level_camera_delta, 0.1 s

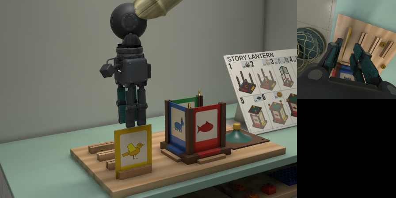R -48 254 914, 0 100 0, -47 0 88, 30. Camera 430, -1 22 97, 100 3 0

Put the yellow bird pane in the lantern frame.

R500516500
